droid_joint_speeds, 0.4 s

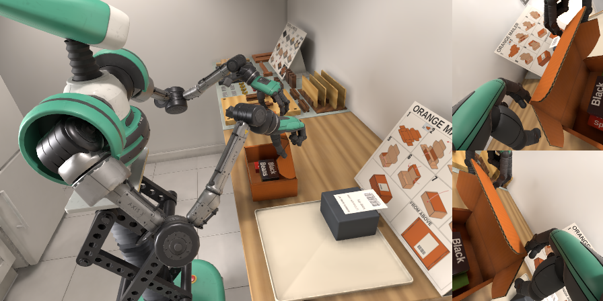R joints 34 20 -28 114 30 -80 3, 517 -53 1076, 25 5 -97, 78 58 23, 44, tips 15 18 124, 24 76 126, 6 77 125, -10 40 66, -21 39 60. L joints 32 41 -17 111 57 -72 -12, 529 185 1076, 23 -6 -97, -73 65 -21, 44, tips 15 -17 124, 24 -76 125, 6 -76 126, -10 -40 67, -22 -39 60. Torso joints 349. Base. Camera 321 -757 1549, 1 84 -54, 99 -9 -12

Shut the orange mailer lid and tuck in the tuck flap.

[-0.15, -0.04, -0.20, 0.16, -0.37, 0.19, 0.13, 0.55, 0.000, 0.000, 0.000, 0.000, 0.000, 0.000, 0.000, 0.000, 0.000, 0.000, 0.000, 0.000, 0.000, 0.000, 0.000, -0.26, -0.01, -0.04, 0.32, -0.33, 0.24, 0.15, 0.54, 0.000, 0.000, 0.000, 0.000, 0.000, 0.000, 0.000, 0.000, 0.000, 0.000, 0.000, 0.000, 0.000, 0.000, 0.000, 0.000, 0.000, 0.000, 0.000]
